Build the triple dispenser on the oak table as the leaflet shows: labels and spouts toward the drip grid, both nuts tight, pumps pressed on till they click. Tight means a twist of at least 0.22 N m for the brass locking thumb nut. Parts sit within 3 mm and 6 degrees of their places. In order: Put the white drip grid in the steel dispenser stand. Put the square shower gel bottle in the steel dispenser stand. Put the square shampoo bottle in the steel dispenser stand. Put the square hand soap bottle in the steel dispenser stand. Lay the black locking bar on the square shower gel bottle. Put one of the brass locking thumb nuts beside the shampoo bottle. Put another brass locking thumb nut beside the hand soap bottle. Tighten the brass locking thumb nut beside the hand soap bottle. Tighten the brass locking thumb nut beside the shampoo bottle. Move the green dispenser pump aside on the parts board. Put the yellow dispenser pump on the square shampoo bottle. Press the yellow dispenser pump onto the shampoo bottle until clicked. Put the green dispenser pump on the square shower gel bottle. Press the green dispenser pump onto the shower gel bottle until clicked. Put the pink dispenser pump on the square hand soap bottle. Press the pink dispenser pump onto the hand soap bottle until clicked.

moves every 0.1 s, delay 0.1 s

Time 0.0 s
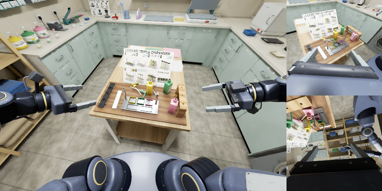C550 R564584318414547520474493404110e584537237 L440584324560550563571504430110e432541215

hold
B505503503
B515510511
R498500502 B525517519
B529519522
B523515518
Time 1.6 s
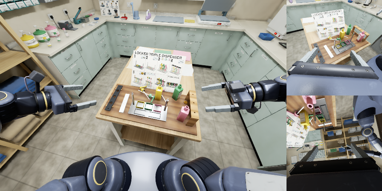C550 R562585319414548519476494403110e584537238 L440584325559552562570505429110e431540216

R469516508506490492500 L494503523498505512500
R464520510507488490460 L493503526498506515500
R463520510507488489464 L493503526498507516500
R465519509508488489500 L493502524498507516500
R466519508508487489500 L493502523498507517500
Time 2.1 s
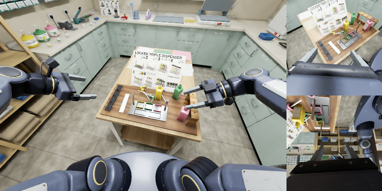C550 R546594323420560509494507400070e583536243 L437586337551567554560518422110e427536228

R467518509508487489500 L493502523498506517500
R469517508508487490500 L494502522498506517500
R469517508508487489500 L493501522498506517500
R470516508507488489500 L493501522498506516500
R471516508508488489500 L493501522498507516500
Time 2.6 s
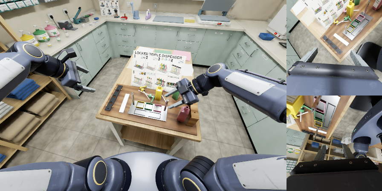C550 R528604328433574501521520404054e579534254 L433587349533582546542531415110e423534243

R471516508508487489500 L493501522498507517500
R472516508508487490500 L493501522498506517500
R472516509508487490500 L493500523498506517500
R472515509508488489500 L493500524498507517500
R472515508508488489500 L492500524498507516500
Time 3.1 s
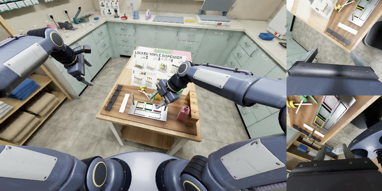C550 R513613333449586497548526416054e570532266 L429588362511591539520536409110e420534259

R472515508508487489500 L492500525498506516500
R473515509508488490500e469500518 L493500521499505513500
R472515509508487490500e466502516 L496499517499504510500
R471515509508487489500e466504516 L498499508
R472515509508488489500e466505516
